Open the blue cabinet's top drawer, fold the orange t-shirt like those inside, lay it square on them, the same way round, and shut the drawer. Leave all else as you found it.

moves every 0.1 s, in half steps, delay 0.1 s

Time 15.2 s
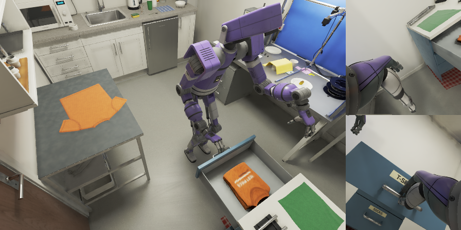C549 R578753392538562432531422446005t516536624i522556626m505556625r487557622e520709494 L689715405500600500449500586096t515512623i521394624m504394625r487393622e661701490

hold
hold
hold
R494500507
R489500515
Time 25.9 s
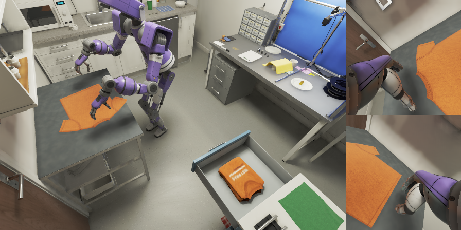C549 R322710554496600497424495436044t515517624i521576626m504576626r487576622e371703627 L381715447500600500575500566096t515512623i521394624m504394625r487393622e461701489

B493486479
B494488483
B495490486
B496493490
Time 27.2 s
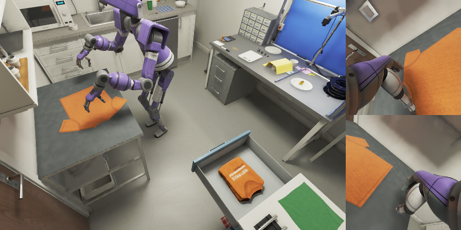C549 R318710572496600497419495442044t515517624i521576626m504576626r487576622e373703643 L369715461500600500580500560096t515512623i521394624m504394625r487393622e451701498

R521514477t500503500i500498500m500498500 L518512538t500489501i500511501m500512500r500512500
R521516477 L519512542t500488500i500513500m500512500r500512500
R523518471i500501500 L521516546t500488500i500511500m500512500r500512500
R525520471500498500500 L522518549500500500500t500487500i500512500m500512500r500512500
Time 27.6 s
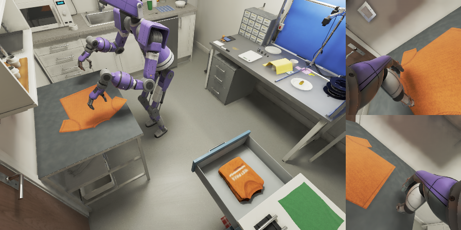C549 R322713568496600497419495442037t515521624i521573626m504574625r487574622e375704640 L372717468500600500580500560079t515501624i521407625m504406625r488405622e455704502

R525522471 L523518551t500486500i500512500m500512500r500512500
R527524470 L524520553t500494500i500506500r500507500
R527526470 L525522552500500500500t500490500i500504500m500502500r500505500
R524528469501498497500 L525524552t500501500i500502500m500502500r500502500
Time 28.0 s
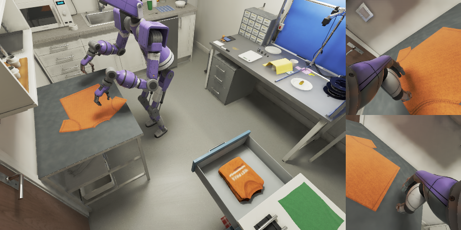C549 R328718562496600497419495441038t515521624i521573625m504573625r487573622e378707636 L377721479500600500580501560051t515486624i521421625m504420625r488420622e461709508

R523528471 L525524550500498500500t500497500i500504500m500504500r500504500
R520528475 L523524547t501489498i500508499m500505499
R519530477 L524526544500500500500t500499500i500502500m500502500r500502500
R518530480 L523526540t500493499i500504499m500503499
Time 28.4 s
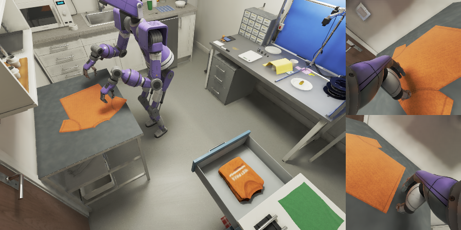C549 R333724555497600498420496441038t515521624i521573625m504573625r487573622e381709633 L382726490499600499579501561041t515481624i521425625m504424625r488423622e468712516

R516530481500498500500 L521528537499500503500t499505501i500497501m500500501
R513532484 L520528533i500498500
R512530487 L518526529
R509528490 L516524524i500499500
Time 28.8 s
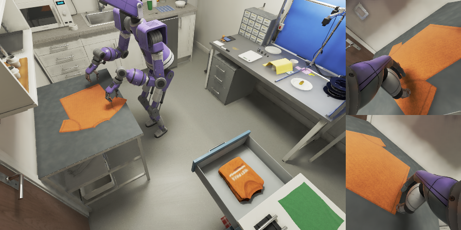C549 R336731551497600498420497440038t515521624i521573625m504573625r487573622e385711631 L387732498498600499579503561040t515480624i521425626m504425626r488424622e476714523

R506526493 L515522520
R504526494500498500500 L513522516
R505524496 L512520513
R503520497 L510518509
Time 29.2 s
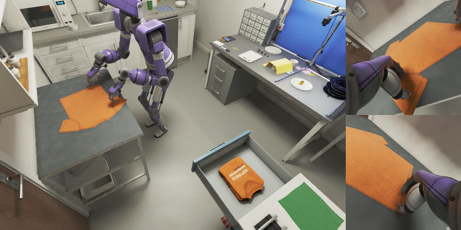C549 R338737550497600498421497439038t515521624i521573625m504573625r487573622e387712631 L390737503498600499579503561043t515482625i521424625m504424626r488424622e482714527

R501518497 L509516507
R500514500 L507514506
R500508500
hold
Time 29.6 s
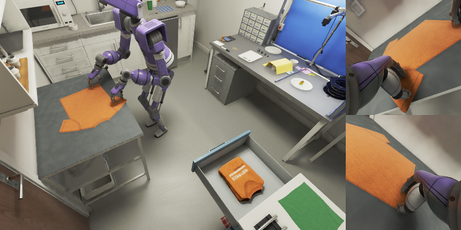C549 R338741549497600498421497439038t515521624i521573625m504573625r487573622e389712631 L392741505498600499579503561043t515482625i521424626m504424626r488424622e485714529

L500500500
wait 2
R500506500 L500506500
R500512500 L500512500
R500512500 L500512500
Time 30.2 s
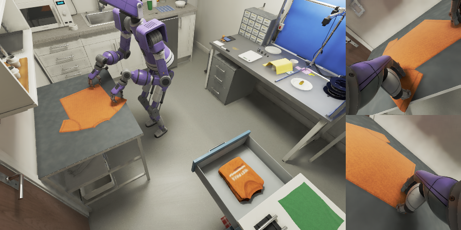C549 R338741549497600498421497439038t515521624i521573625m504573625r487573622e389712631 L392741505498600499579503561043t515482625i521424626m504424626r488424622e485714529

R500508500 L500508500498498501500
hold
L500502500500500500500
hold
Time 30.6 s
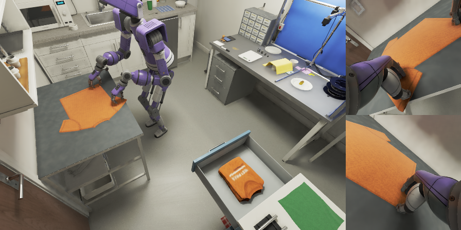C549 R338743549497600498421497439038t515521624i521573625m504573625r487573622e389712632 L392743505498600498579503561043t515482625i521424626m504424626r488424622e486714530

Lt501500500
Rt500503500i500497500m500497500r500497500 Lt501496500i500503500m500504500r500503500
R500502500t500505500i500495500m500495500r500495500 Lt501494500i500505500m500506500r500505500
R497504499t500505500i500495500m500495500r500495500 L499504498i500505500m500506500r500505500
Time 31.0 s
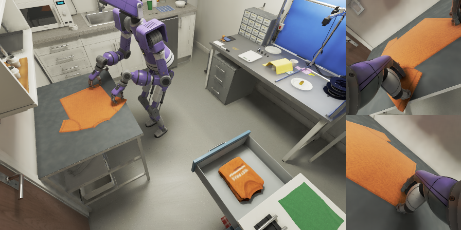C549 R338743549497600498421497439035t515522624i521572625m504572626r487572622e389712632 L392743505498600498579503561040t515481625i521426626m504426626r488425622e485714529

R497504497t500505500i500495500m500494500r500495500 L497504497t500495500i500505500m500506500r500505500
R494502496t500505500i500495500m500494500r500495500 L494504496t500494500i500506500m500506500r500505500
R494502496t500505500i500494500m500494500r500495500 L493504494i500506500m500506500r500505500
R494502496t500505500i500494500m500494500r500494500 L493504494t501498500i500506500m500506500r500505500
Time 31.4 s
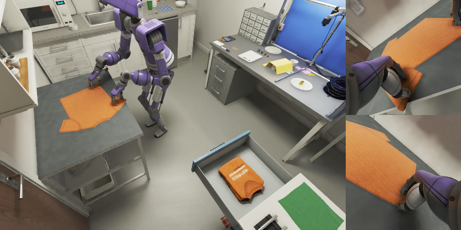C549 R337743548497600498421497439023t515528625i521566626m504566626r487565622e389712631 L392743505498600498579503561031t514479625i521433626m504434626r488432622e485714529

R494502496t500505500i500494500m500494500r500494500 L493504494i500506500m500506499r500505500
R494502496t500505500i500494500m500494500r500494500 L493504494i500506500m500507499r500505500
R494504496t500505500i500493500m500494500r500494500 L493504494i500506499m500506499r500505500
R494504496t500505500i500493500m500494500r500494500 L493504494i500506500m500505500r500505500
